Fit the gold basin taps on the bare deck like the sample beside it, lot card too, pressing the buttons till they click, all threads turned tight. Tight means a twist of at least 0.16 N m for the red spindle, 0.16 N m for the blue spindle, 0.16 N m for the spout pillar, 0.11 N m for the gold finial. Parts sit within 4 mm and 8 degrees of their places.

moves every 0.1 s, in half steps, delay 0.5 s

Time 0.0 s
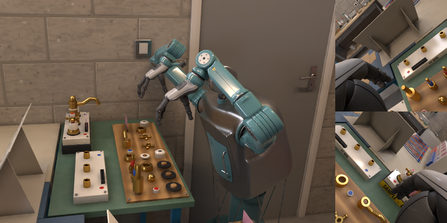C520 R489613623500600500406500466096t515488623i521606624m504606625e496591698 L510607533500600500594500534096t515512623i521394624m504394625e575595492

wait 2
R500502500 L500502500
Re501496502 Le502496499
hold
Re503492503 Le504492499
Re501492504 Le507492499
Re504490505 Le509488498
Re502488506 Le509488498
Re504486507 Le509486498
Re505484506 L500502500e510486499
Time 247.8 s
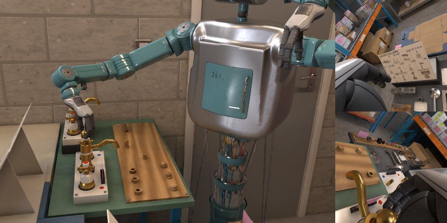C520 R430628545501600499570499428023t515527624i521565625m504565625e456581613 L580540467500600500561500579096t515512623i521394624m504394625e650539482

R500530500503500500500
R500522500
R500510500500500500500
hold
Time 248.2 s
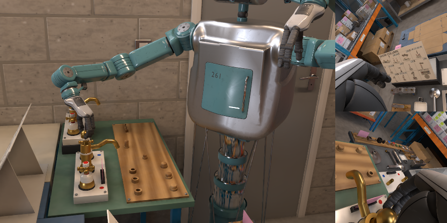C520 R430628545500600499570500428023t515527624i521565625m504565625e456581613 L580540467500600500561500579096t515512623i521394624m504394625e650539482

hold
hold
R500502500500504500500t503518495i499489497m500493498
R500502500500512500500t504526491i499483494m500491496
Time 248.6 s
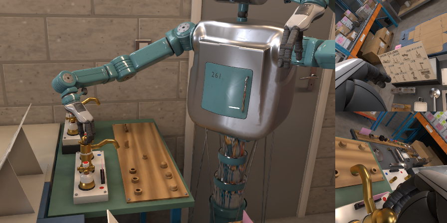C520 R430634545500600501570500428023t515527624i521565625m504565625e457582612 L580540467500600500561500579096t515512623i521394624m504394625e650539482

R500502500500534500500t504527491m500490496
R500502500500562500500t503528490i499482494m500490496
R499502498500584500500
R499502498500598500500
R499502498500602500500e519520568
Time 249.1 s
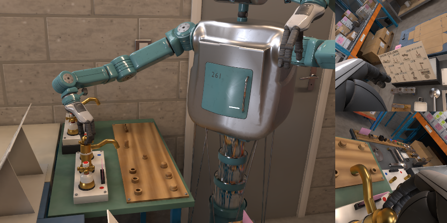C520 R430634545500600500569500428022t515527624i521564625m504565625e457583612 L580540467500600500561500579096t515512623i521394624m504394625e650539482

R499502498500602500500e526532543
R499502498500604500500
R499502498498606501500
R497502500498596501500
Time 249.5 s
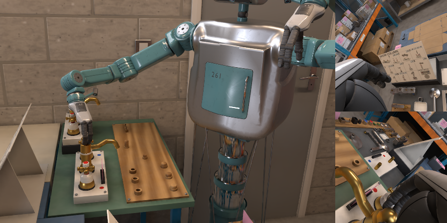C520 R430634545500600501535500406021t516528624i522564625m504565625e458587625 L580540467500600500561500579096t515512623i521394624m504394625e650539482

R497500500498580501500
R497500500500548500500
R498500501500518500500
R498500501
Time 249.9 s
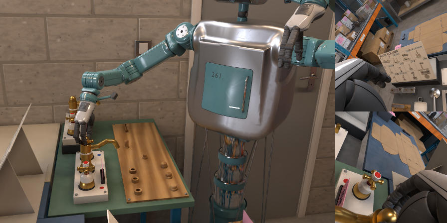C520 R430634545501600501461501408020t516529624i522563625m503565625e463592634 L580540467500600500561500579096t515512623i521394624m504394625e650539482

hold
Rt501522493i498486495m501492497
Rt500508498i499495499m500497499
R498500501502498499500t500499500i500501500m500501500
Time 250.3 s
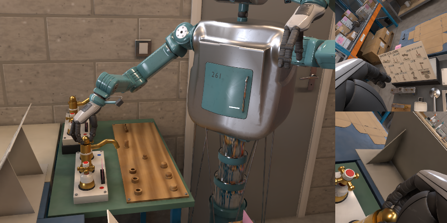C520 R430634544500600499418500443020t516529624i522563625m503565625e467599629 L580540467500600500561500579096t515512623i521394624m504394625e650539482

R498500501502496499500t500499500
R500500500500494500500t500499500i500501500m500502500
R508500488500492500500t500499500i500502500m500502500
R517500477500492500500t500497500i500503500m500504500
R526500478500490500500
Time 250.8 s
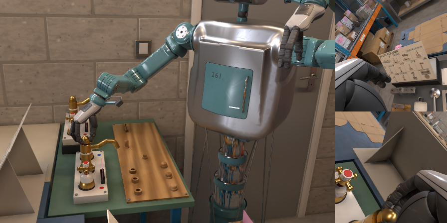C520 R430634544500600499417500444021t516528624i522564625m503565625e467599629 L580540467500600500561500579096t515512623i521394624m504394625e650539482

R528500492500488500500i500502500
R511500519500490500500t499499500
R487500546500490500500t499500500i499501500m501500500
R465502551500490500500
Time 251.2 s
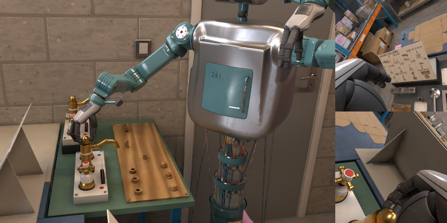C520 R430634544500600500419500441026t517526624i522566626m503567625e467599628 L580540467500600500561500579096t515512623i521394624m504394625e650539482

R451504544502490499500m500491499
R454504521502492499500i499495499m500492498
R467500489500490500500i499493499m500498500
R492500462500490500500i500498500m500501500
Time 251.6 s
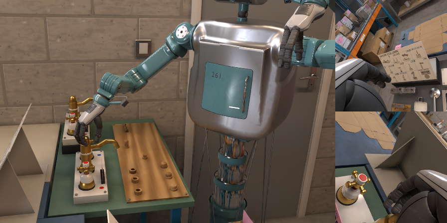C520 R435634542500600500424500435032t517523624i522569626m503572625e467599629 L580540467500600500561500579096t515512623i521394624m504394625e650539482

R518500450500490500500
R542500456501490502500i500501500
R557500465498490501500t505505500
R548500488498490501500t506509500
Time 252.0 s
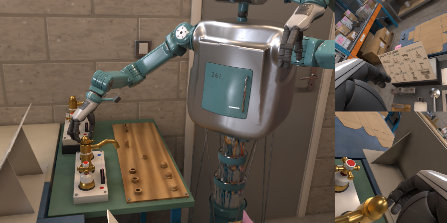C520 R426634550501600500429500429032t516523624i521571626m504569625e465595636 L579540468500600500561500579096t515512623i521394624m504394625e650539482

R531502518500490500500t502504500
R503500540499490498500t500501500
R475500548499490498500
R451500542502490499500t499499500
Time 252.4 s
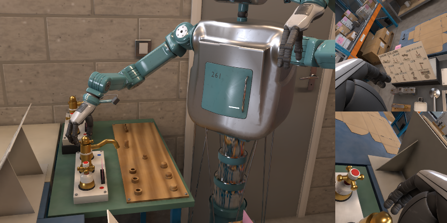C520 R428634542500600501435501424038t511516625i521569626m504570625e465596629 L579540468500600500561500579096t515512623i521394624m504394625e650539482

R442502531503492500500m499492498
R450502509503492500500i499495499m500492498
R470502483500490500500i499494499m500498500
R502500462500490500500i500498500
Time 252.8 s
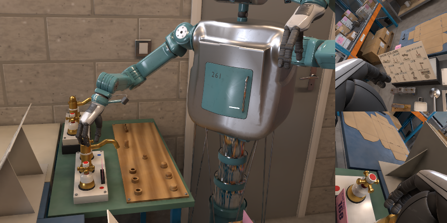C520 R435634543500600499441500419031t516525625i521570625m504572626e466596634 L580540467500600500561500579096t515512623i521394624m504394625e650539482

R530500456500490500500m500502501
R549500466500490500500i500501500m500501500
R561500479498490501500t505504500
R550500500498490501500t507509499
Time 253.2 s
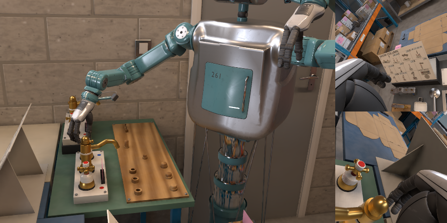C520 R425634549500600500447500415031t515524625i521571626m504569625e463592637 L579540468500600500561500579096t515512623i521394624m504394625e650539482

R528500523500490500500t503505499
R493500538499490498500t500501500
R464500541500490497500
R444502530502490499500
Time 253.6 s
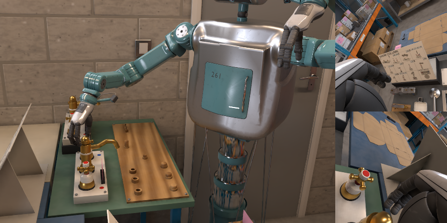C520 R429634542500600501454501411038t510517625i521569625m504570626e463594631 L579540468500600500561500579096t515512623i521394624m504394625e650539482

R436504518503490500500m500492498
R449504499501492502500i499495500m500493499
R475500477500492500500i499494500m500499500
R511500464500490500500i500498500
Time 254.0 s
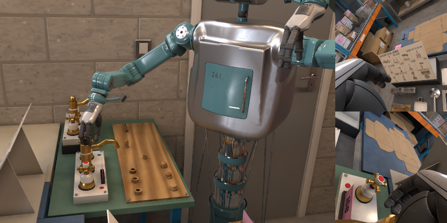C520 R435634545500600499461499408031t516525624i521570625m504571626e464593636 L580540467500600500561500579096t515512623i521394624m504394625e650539482

R540500463500490500500
R556500479500490500500i500501500
R564500492500490500500i500501500
R549500511500490500500t506508499
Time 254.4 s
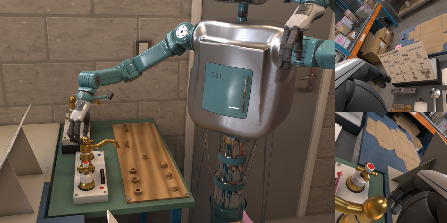C520 R424635548500600500468500405031t515524625i521571626m504569625e461590635 L579540468500600500561500579096t515512623i521394624m504394625e650539482

R522500529500490500500
R485500534499490498500t501501500
R456500532499490498500t500499500
R439500518500490500500
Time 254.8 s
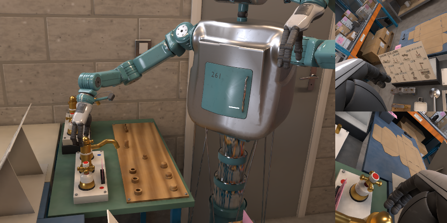C520 R430635542500600500475501403037t510517625i521569626m504570625e462591631 L579540468500600500561500579096t515512623i521394624m504394625e650539482

R434504503501490502500m499492498
R453504501i499495499m500493498
Ri500494499m500498500
Ri500498499m500501500
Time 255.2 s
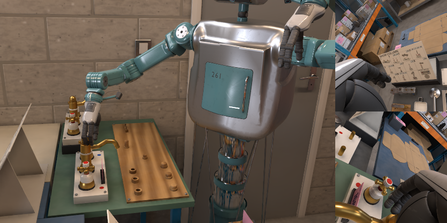C520 R435634546500600500483500402031t516525624i521570626m504571626e462591637 L580540467500600500561500579096t515512623i521394624m504394625e650539482

hold
R500500500i500501500m500501500
hold
R499500493500498500500
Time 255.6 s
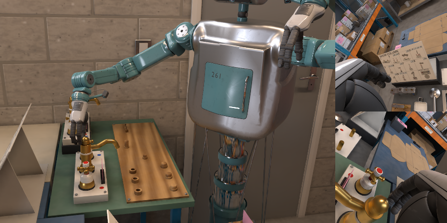C520 R424635548500600500489500401031t516524624i521571626m504569625e460589633 L579540467500600500561500579096t515512623i521394624m504394625e650539482

R496500477500494500500
R508500467500490500500
R532500470500490500500
R554500483500490500500
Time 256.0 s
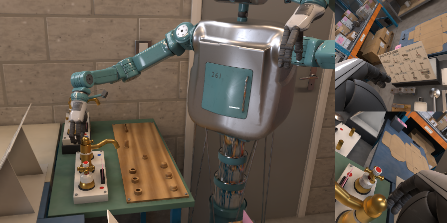C520 R424635547500600500489500401031t516524624i521569625m504570625e460589633 L580540467500600500561500579096t515512623i521394624m504394625e650539482

R565500502500490500500t502502500
R557500514499490498500t506507500
R529500528500490500500t504507499
R496500532502490499500t501502500
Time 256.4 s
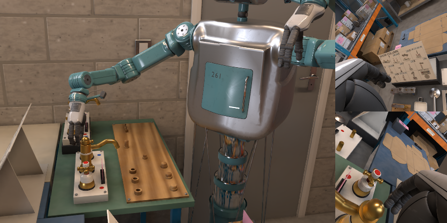C520 R424635543500600500493500400031t516524624i521570625m504570625e460589629 L580540467500600500561500579096t515512623i521394624m504394625e650539482

R462500527500490497500
R442500513499490498500t499499500
R432502495501490502500
R445502482501490502500m500492498
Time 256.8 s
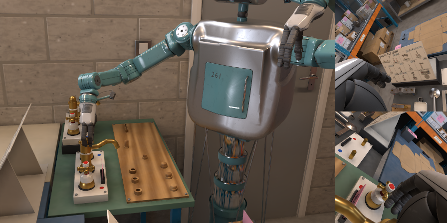C520 R435635543500600500500500400033t515522624i521570625m504570625e461590633 L580540467500600500561500579096t515512623i521394624m504394625e650539482

R472502471501490502500i499494499m500497499
R508500469500490500500m500499500
R541500478500490500500i500499500m500501500
R557500496501490502500
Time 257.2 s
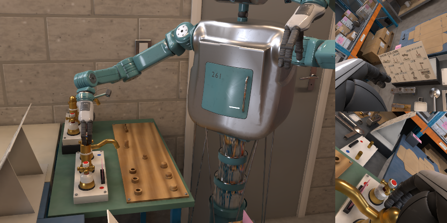C520 R431634547501600499509499400035t516524624i521572625m504576627e460589633 L580540467500600500561500579096t515512623i521394624m504394625e650539482

R561500516500490500500
R552500527499490498500t506506500
R523500533499490498500t504507500
R486500530500490500500t501502500
